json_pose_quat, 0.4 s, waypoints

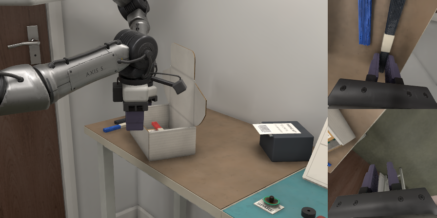R 340 -235 164, -5 11 -99, 23 -96 -12, 22. L 283 241 16, 0 0 -100, -71 71 1, 16. Base. Camera 497 -1054 480, -10 94 -32, 99 11 0
{"right": {"position": [0.340, -0.235, 0.164], "rotation": [0.059, -0.991, -0.118, 0.019], "gripper": 0.022}, "left": {"position": [0.283, 0.241, 0.016], "rotation": [0.001, 0.383, -0.924, -0.002], "gripper": 0.016}, "base": [0.000, 0.000, 0.000]}

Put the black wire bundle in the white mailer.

{"right": {"position": [0.349, -0.226, 0.169], "rotation": [0.062, -0.985, -0.162, 0.017]}, "left": {"position": [0.283, 0.240, 0.040], "gripper": 0.012}}
